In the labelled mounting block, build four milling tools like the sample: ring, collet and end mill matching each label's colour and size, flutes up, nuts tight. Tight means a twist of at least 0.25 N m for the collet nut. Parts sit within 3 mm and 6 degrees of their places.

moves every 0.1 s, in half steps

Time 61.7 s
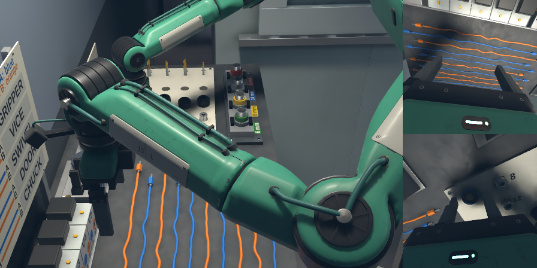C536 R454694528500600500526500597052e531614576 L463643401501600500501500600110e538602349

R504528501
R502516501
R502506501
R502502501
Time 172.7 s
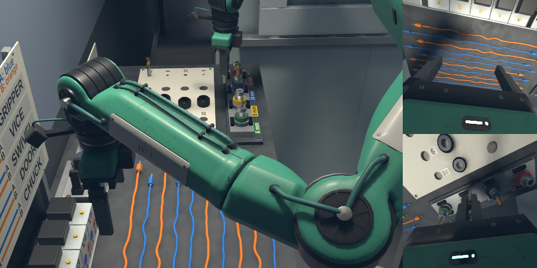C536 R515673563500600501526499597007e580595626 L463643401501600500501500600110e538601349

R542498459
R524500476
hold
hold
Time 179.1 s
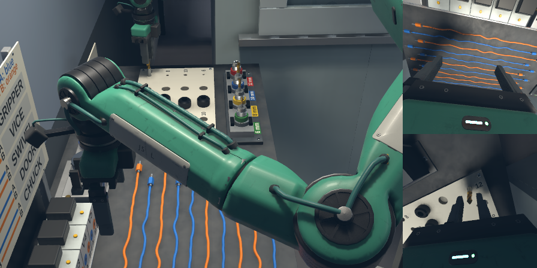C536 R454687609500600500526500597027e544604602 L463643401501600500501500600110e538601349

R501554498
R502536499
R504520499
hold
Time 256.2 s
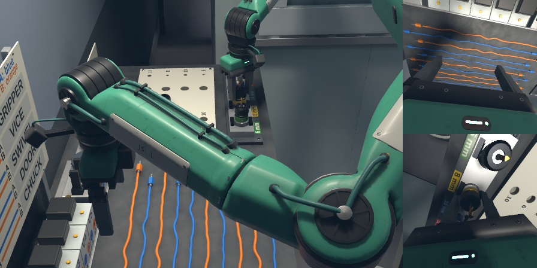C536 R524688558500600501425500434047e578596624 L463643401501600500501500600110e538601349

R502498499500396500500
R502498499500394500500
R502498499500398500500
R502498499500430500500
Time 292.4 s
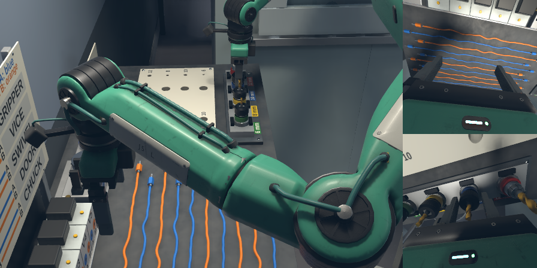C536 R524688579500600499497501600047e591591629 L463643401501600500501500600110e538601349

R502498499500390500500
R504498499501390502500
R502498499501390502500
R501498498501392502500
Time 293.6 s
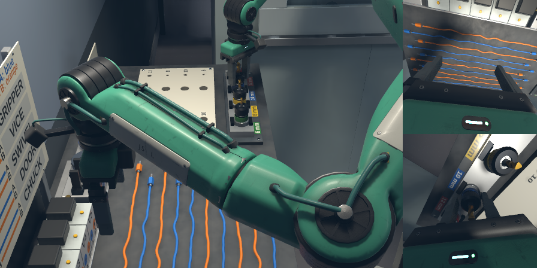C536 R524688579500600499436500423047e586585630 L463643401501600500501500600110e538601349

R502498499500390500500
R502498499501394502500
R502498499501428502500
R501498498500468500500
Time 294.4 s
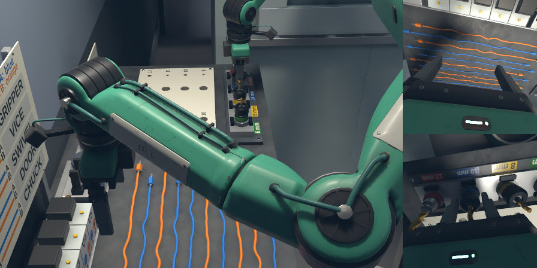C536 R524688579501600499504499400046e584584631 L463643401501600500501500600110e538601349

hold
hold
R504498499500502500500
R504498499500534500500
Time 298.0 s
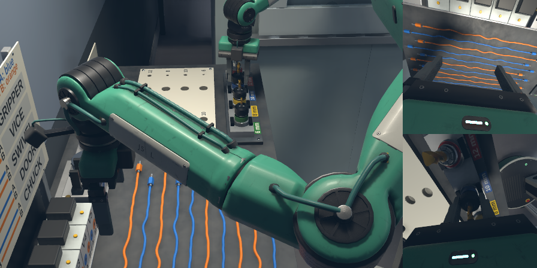C536 R524688579500600499597500478037e599601625 L462643401501600500501500600110e538601349

R504498499500518500500
R504498499500532500500
R504498499500526500500
hold
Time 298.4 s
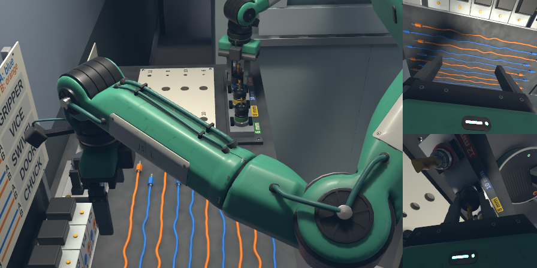C536 R524688579500600499593500464036e600602624 L463643401501600500501500600110e538601349

hold
R504498499499502498513
hold
hold
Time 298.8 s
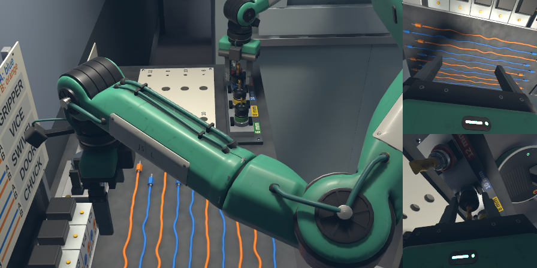C536 R524688579500600499593499463049e600602624 L463643401501600500501500600110e538601349

hold
R500494500501496502504
R502474499501474502500
R502448499500448500500
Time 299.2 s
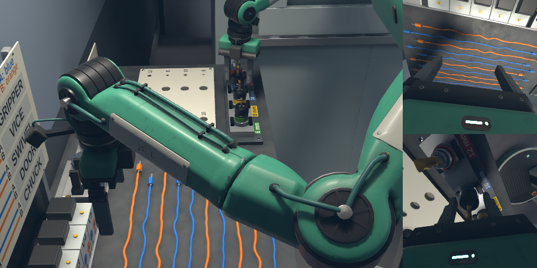C536 R524686579500600499595500470053e600600625 L463643401501600500501500600110e538601349

R498420499500436500500
R489408497500434500500
R458432493500434500500
R424470489500434500500
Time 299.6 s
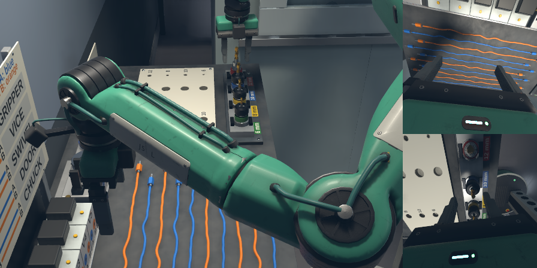C536 R520670579500600499599500517053e595591629 L463643401501600500501500600110e538601349

R404504486500436500500
R398524486501436502500
R398532486501434502500
R400532487501434502500
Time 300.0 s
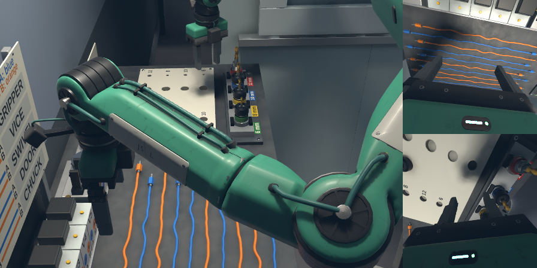C536 R499674576500600499580500560053e580604620 L462643401501600500501500600110e538601349

R400532487501434502500e410534449
R400532487501434502500e410524449
R399532488501434502500
R400532487502440501500
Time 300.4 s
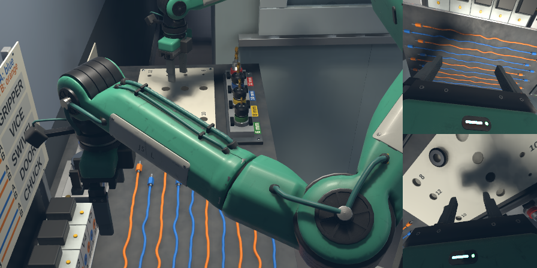C536 R477681573501600499542501591053e561610609 L463643401501600500501500600110e538601349

R402532487503462503500
R407532488501484504500
R429532492
R455528494
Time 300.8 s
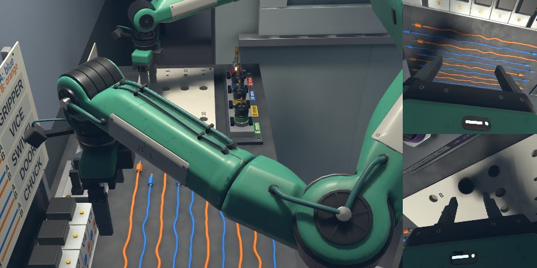C536 R458688571500600499525501597053e546613596 L462643401501600500501500600110e538601349

R481518499
R496504501
hold
hold
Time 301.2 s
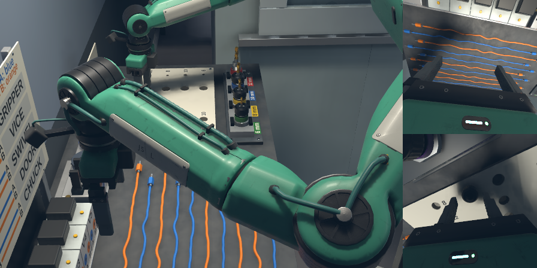C536 R455691571500600499525501597053e543613593 L463643401501600500501500600110e538601349

R502522501
R502542501
R504540499
R502522499500500500472
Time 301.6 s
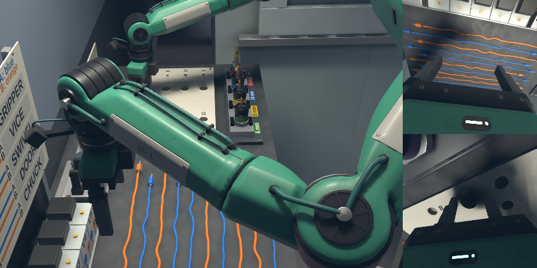C536 R455697571500600499525501597053e543615590 L462643401501600500501500600110e538601349

R502510499
hold
hold
R502494501
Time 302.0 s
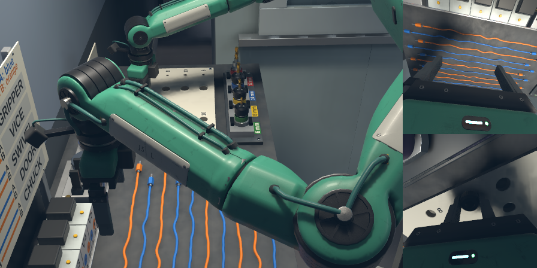C536 R455699571500600499525501597036e542616589 L463643401501600500501500600110e538601349

R504476501
R512456505500494500500
R536442515500456500500e523472550
R562442526500416500500e540462574
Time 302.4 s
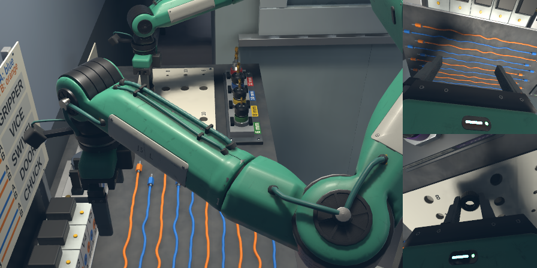C536 R459690573500600500505500600036e546613595 L462643401501600500501500600110e538601349

R581452535500396500500
R590462538499392498500
R592468538499392498500
R592470538499390498500
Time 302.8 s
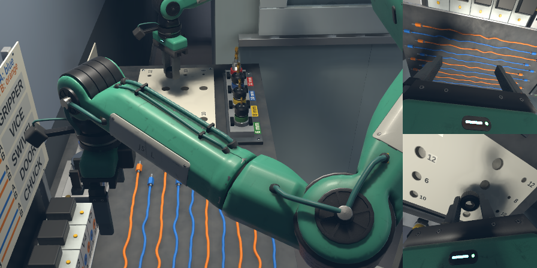C536 R477682581500600500432500573036e559604613 L463643401501600500501500600110e538601349

R592470538500392500500
R592470538500392500500
R595470539502390499500
R592470538501390498500
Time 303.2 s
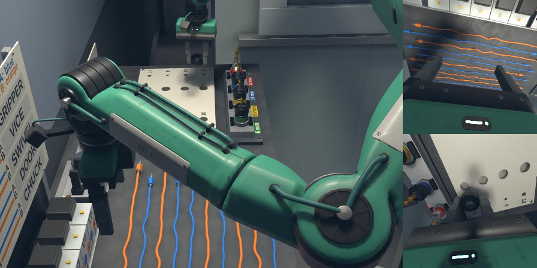C536 R496676589500600501400500503036e573590626 L463643401501600500501500600110e538601349

R592468538499392498500
R590470538500392500500
R590470536500392500500
R585472534500392500500
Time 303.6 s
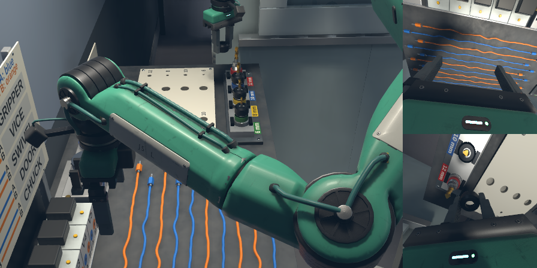C536 R515670597500600501428500431036e587573634 L463643401501600500501500600110e538601349

R566482527500392500500
R547492520502398499500
R526498509502436499500
hold
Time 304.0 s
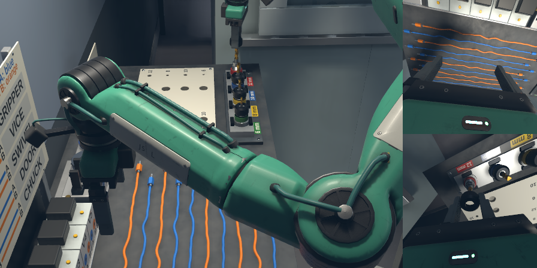C536 R523669600500600501478501402036e593563636 L463643401501600500501500600110e538601349

hold
R501496498500500500500
hold
R502500499
R504514499
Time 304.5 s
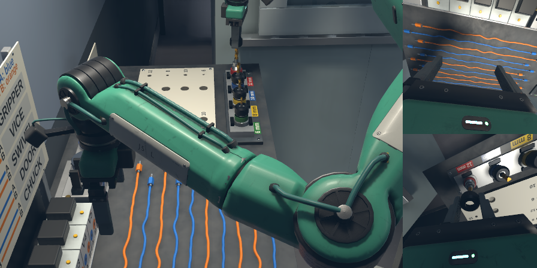C536 R523669600500600501478501402036e593563636 L463643401501600500501500600110e538601349

R508530498
R505542496
R503548497
R502548499
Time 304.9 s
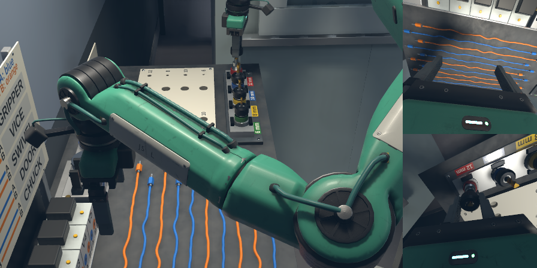C536 R524677600500600501478501402036e591569635 L463643401501600500501500600110e538601349

R502546499
R504534499
R503520497
R501510498
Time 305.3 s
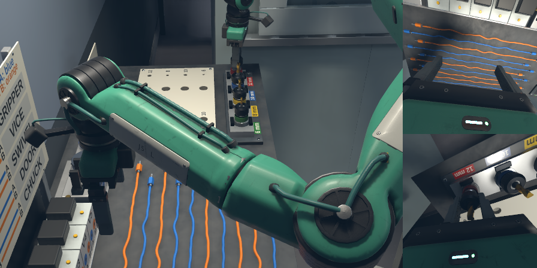C536 R524685600500600501478501402036e590573634 L463643401501600500501500600110e538601349

R501508498
hold
hold
hold
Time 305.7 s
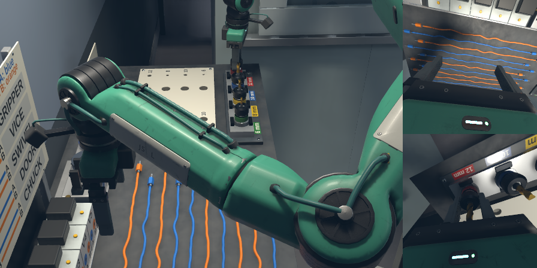C536 R524686600500600501478501402036e589574634 L463643401501600500501500600110e538601349

R502502499500544500500
R502502499498586501500e496502499
R502502499499604502500
R502502499501608502500
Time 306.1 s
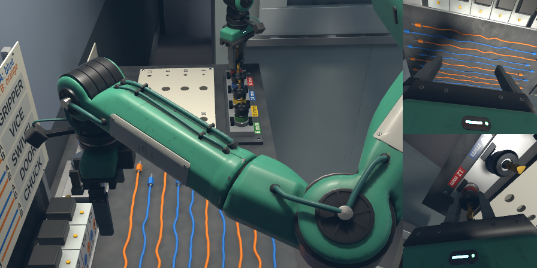C536 R524686600500600501428500431036e589574634 L463643401501600500501500600110e538601349

R502502499500610500500
R502502499498610501500
R502502499501610502500
R502502499501610502500
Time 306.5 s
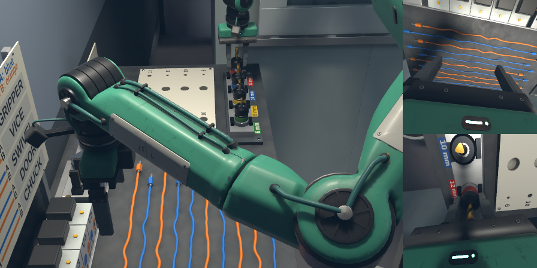C536 R524686600500600501400500503036e590575634 L463643401501600500501500600110e538601349

R502502501501608502500
R502502501501608502500
R502502501501608502500
R502502501500608500500
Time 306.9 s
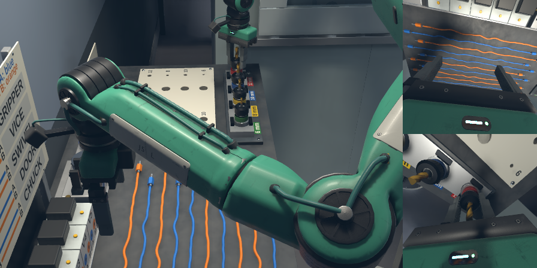C536 R524686600500600500431500573036e591576634 L463643401501600500501500600110e538601349

R502502501500610500500
R502502501501608502500
R502502501501608502500
R502502501500608500500e498506499
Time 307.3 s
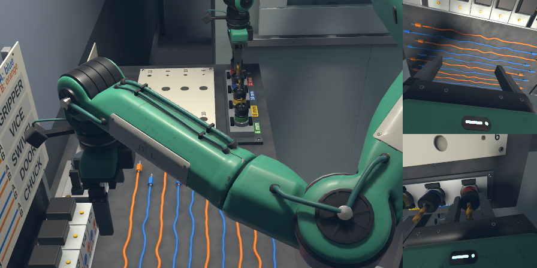C536 R524686600500600500502500600036e592577634 L463643401501600500501500600110e538601349

R502502501500608500500
R504502501500610500500
R504502499502610501500
R504502499502610501500
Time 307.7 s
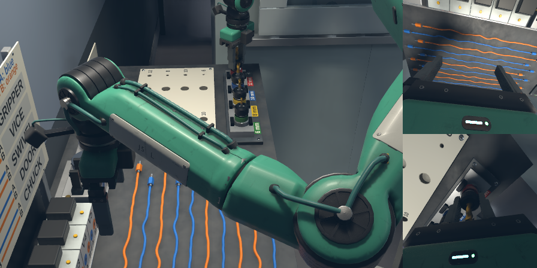C536 R524686600500600501573499569036e592577634 L463643401501600500501500600110e538601349

R504502501500610500500
R504502501498608501500
R504502499500608500500
R504502499500608500500
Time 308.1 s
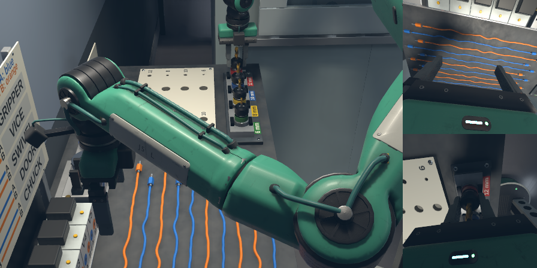C536 R524686600500600501600500498036e593579633 L463643401501600500501500600110e538601349

R504502499500610500500
R504502499500602500500
R504502499500564500500
R504502499500524500500
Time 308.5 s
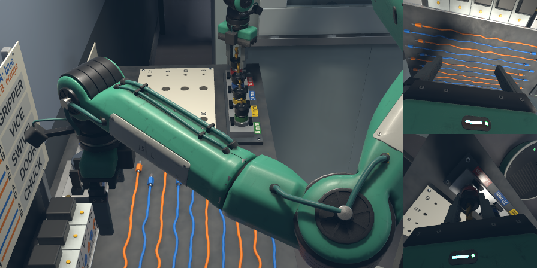C536 R524687600500600501583500443036e594580633 L463643401501600500501500600110e538601349

hold
hold
R502498499
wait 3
R502498499500500500511
hold
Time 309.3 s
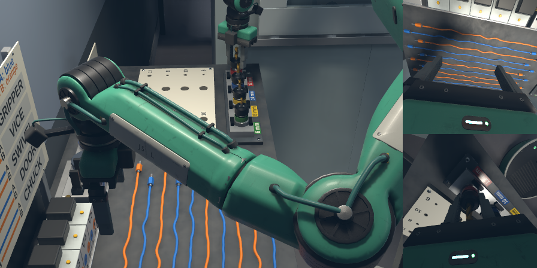C536 R524687600500600500582500443040e594580633 L463643401501600500501500600110e538601349

hold
hold
R501498498500498500500
R503500497502464499500
R504502499502420499500
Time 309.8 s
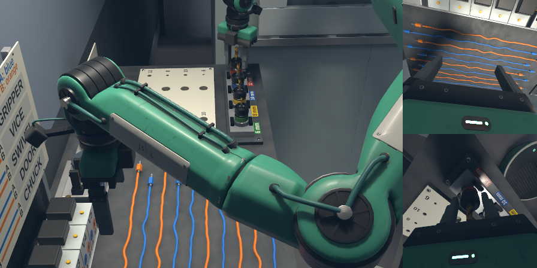C536 R524687600500600501587500451047e594580633 L463643401501600500501500600110e538601349

R502500499500394500500
R502498499500390500500
R501498498500388500500
R503498497502386499500
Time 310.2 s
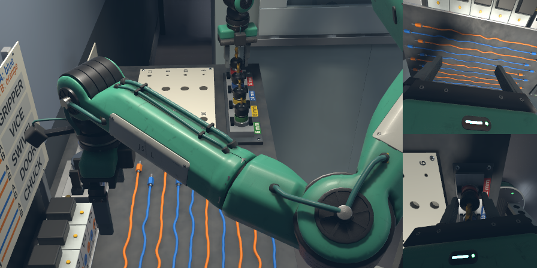C536 R524687600500600501596500528047e593579633 L463643401501600500501500600110e538601349

R504498499502388499500
R502498499500390500500
R502498499500388500500
R501498498500388500500
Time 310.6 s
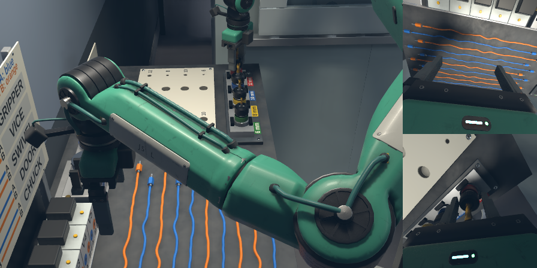C536 R524687600500600501545500589047e592578633 L463643401501600500501500600110e538601349

R503498497502388499500
R504498499502388499500
R504498499502388499500
R502498499502388499500
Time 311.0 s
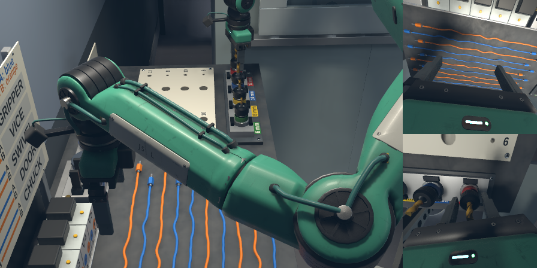C536 R524687600500600501465499594047e592577634 L463643401501600500501500600110e538601349

R501498498500388500500
R501498498499388498500
R502496499502388499500
R502498499502388499500
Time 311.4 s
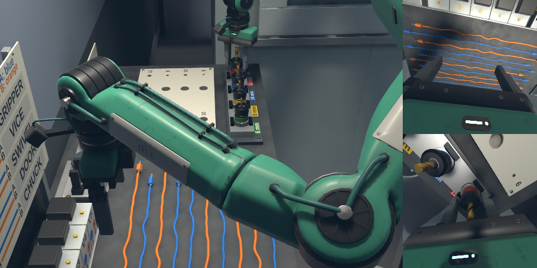C536 R524687600500600500408500538047e591576634 L463643401501600500501500600110e538601349

R502498499502388499500
R501498498500386500500
R504498499500386500500
R502498499500388500500
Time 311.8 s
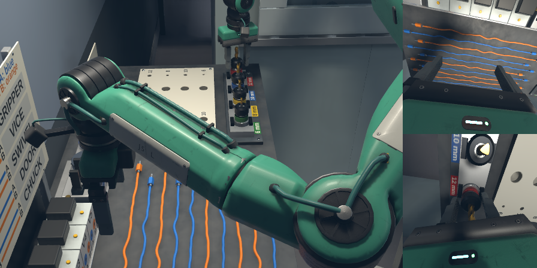C536 R524687600500600500409500458047e590576634 L463643401501600500501500600110e538601349

R502498499502388499500
R501498498502390499500e492496500
R503498497500388500500
R502496499500390500500
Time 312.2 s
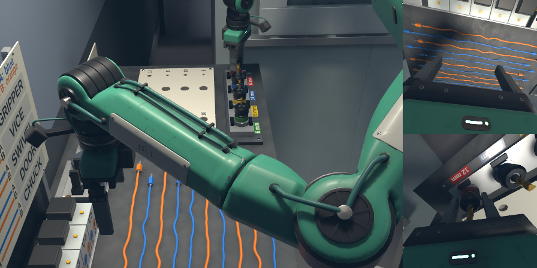C536 R524687600500600501469501405047e589575634 L463643401501600500501500600110e538601349

R504498499500424500500
R502498499500468500500
hold
hold
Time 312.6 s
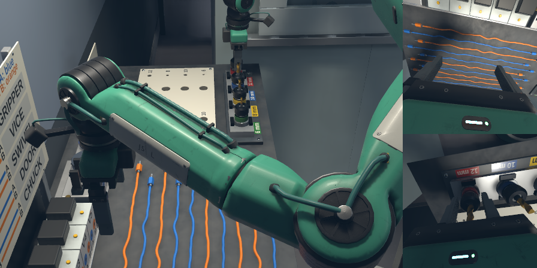C536 R524687600500600501502501400047e589574634 L463643401501600500501500600110e538601349

hold
hold
R503498497
hold
hold
R501498498
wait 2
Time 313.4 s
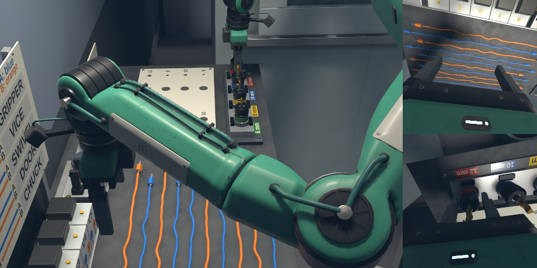C536 R524687600500600501502501400047e589574634 L463643401501600500501500600110e538601349

R502496499500500500478
hold
hold
hold
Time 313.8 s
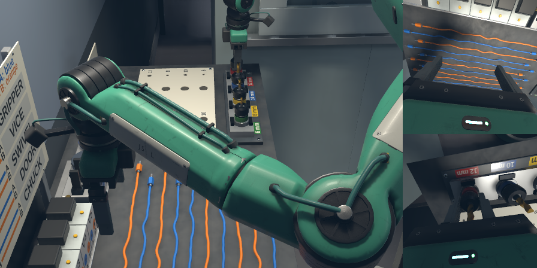C536 R524687600500600500502500400036e589574634 L463643401501600500501500600110e538601349

R501498498500516500500
R501498498500556500500
R501498498501590502500
R502498499501606502500
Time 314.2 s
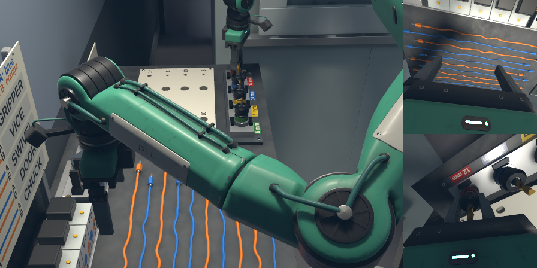C536 R524687600500600501457500410036e589575634 L463643401501600500501500600110e538601349

R502498499500608500500
R502498499500608500500
R504498499500606500500
R504498499500606500500
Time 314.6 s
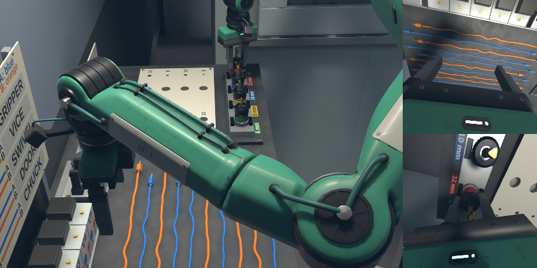C536 R524687600500600500406500466036e590575634 L462643401501600500501500600110e538601349

R504498499500606500500
R504498501500608500500
R504498501500608500500
R506498500500606500500
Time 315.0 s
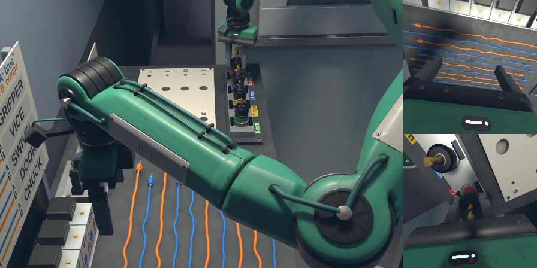C536 R523687600499600500410499543036e591576634 L463643401501600500501500600110e538601349

R506498498499608498500e496504499
R506500498499608498500
R506500498499608498500
R506500498500606500500
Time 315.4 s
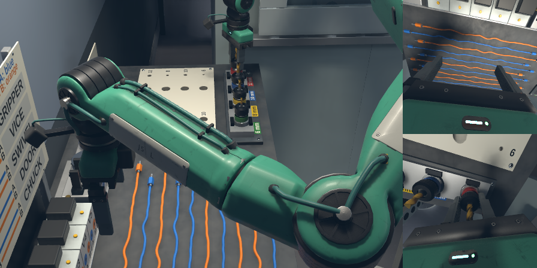C536 R523687600499600501466499594036e591577634 L463643401501600500501500600110e538601349

R506500498500608500500
R506500498498606501500
R506500498498608499500
R506500498498608499500
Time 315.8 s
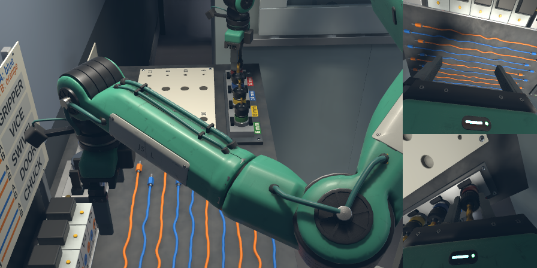C536 R523687600499600501543499590036e592578634 L463643401501600500501500600110e538601349

R506500498500606500500
R505500496500608500500
R505500496498608501500
R505500496498608501500
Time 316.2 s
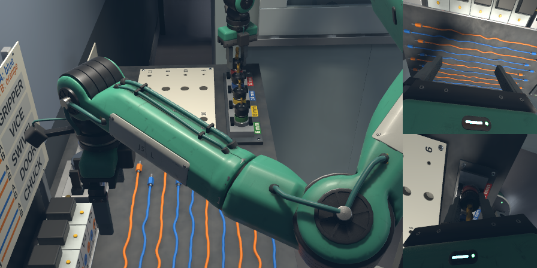C536 R524687600499600501594500533036e593579633 L463643401501600500501500600110e538601349

R505500496498608501500
R505500496498606501500
R505500496500590500500
R503500497499552498500
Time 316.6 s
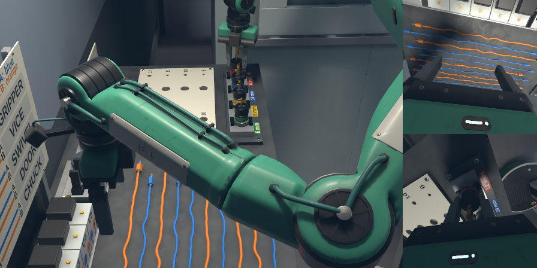C536 R524687600500600501594501466036e594580633 L463643401501600500501500600110e538601349

hold
hold
R503498497500500500511
hold
